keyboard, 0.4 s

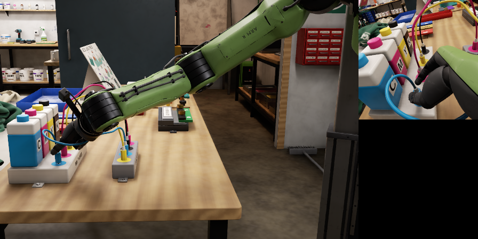R -295 308 928, -71 69 10, 13 -1 99, 9, tips 17 30 124, 16 63 125, 7 45 65, -10 42 60. Base. Camera 388, 0 24 97, 100 -1 0

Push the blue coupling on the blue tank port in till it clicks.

> x1 middle -1 -1 2 ring 0 -1 4
